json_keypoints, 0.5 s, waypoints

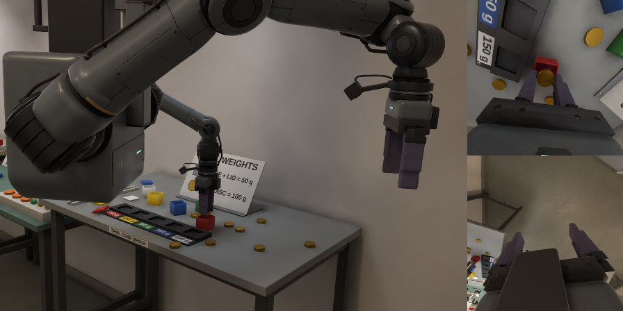R 590 -152 420, 0 0 -100, 0 -100 0, 94. L 175 628 72, 0 0 -100, 32 95 0, 35. Base. Camera 363 -933 595, -6 98 -20, 100 7 5
{"right": {"points": [590.6, -152.2, 539.6, 590.4, -95.1, 419.6, 590.4, -209.1, 419.6]}, "left": {"points": [174.7, 628.2, 192.4, 183.7, 654.5, 72.5, 166.2, 602.5, 72.3]}, "base": [0.0, 0.0, 0.000]}

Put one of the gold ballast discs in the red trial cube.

{"right": {"points": [590.7, -151.9, 539.4, 590.6, -94.9, 419.4, 590.6, -208.9, 419.3]}, "left": {"points": [174.9, 628.0, 187.8, 182.3, 649.7, 67.9, 168.0, 607.1, 67.7]}, "base": [-0.2, 0.2, 0.000]}
